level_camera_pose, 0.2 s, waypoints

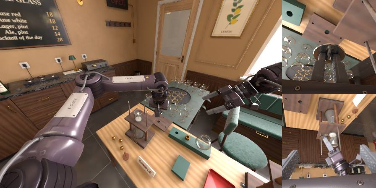R 343 314 380, -66 71 25, -35 0 -94, 110. L 119 451 485, 13 91 40, -96 1 29, 13. Base. Head 30 33. Camera 766, 0 55 84, 100 0 0
R586578345434571525465500406110 L530613371513591540404501529013 B500500500 E500500

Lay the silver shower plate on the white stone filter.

L518606374511591541403500525000
